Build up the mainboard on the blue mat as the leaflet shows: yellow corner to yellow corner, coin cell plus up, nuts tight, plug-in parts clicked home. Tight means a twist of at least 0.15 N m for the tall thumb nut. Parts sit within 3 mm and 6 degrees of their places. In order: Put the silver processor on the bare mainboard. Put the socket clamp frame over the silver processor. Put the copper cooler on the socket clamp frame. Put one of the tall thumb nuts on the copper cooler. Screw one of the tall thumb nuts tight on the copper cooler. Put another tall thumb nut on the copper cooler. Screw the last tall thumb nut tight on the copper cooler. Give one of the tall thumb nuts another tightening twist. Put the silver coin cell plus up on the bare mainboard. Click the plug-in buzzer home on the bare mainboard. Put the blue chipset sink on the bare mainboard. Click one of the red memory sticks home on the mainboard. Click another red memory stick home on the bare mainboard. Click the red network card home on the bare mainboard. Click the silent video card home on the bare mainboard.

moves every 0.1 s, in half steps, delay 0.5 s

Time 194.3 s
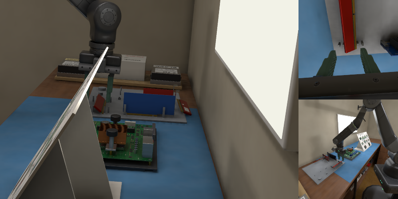C515 R468590582499600500600501501048e406464572

hold
hold
hold
hold
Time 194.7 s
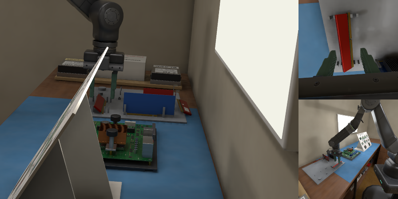C515 R470593594500600500600500501048e408468578

R500500500500500500482
R503500499500500500460
R503498499500500500460
R503498499501500498460
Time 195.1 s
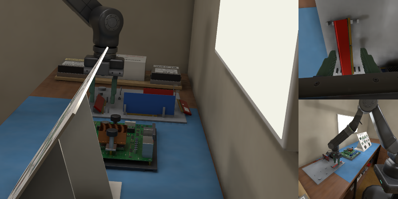C515 R470596594500600500600500501048e409469579

R503500499501500498477
hold
hold
hold
hold
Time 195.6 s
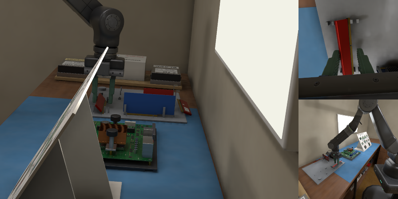C515 R470596594500600500600500501012e409469579

hold
R498474499
R499450497
R496446480
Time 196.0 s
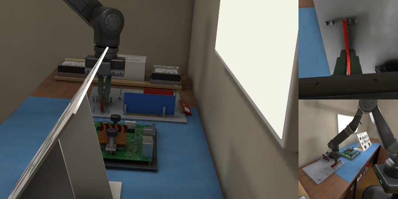C515 R471596594500600500600500501005e409469579

R495460458
R494476426
R491488397
R490494380500502500500
R490494376
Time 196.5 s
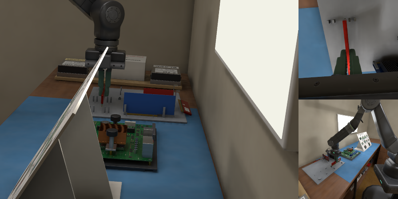C515 R470588592500600500600500501005e405465576

R490492376
R490490376
R488492375
R488492373
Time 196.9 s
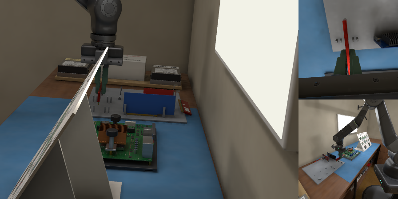C515 R469585572500600501600500500005e403461565

R490492374498502499500
R489494378
R490496387
R493500403
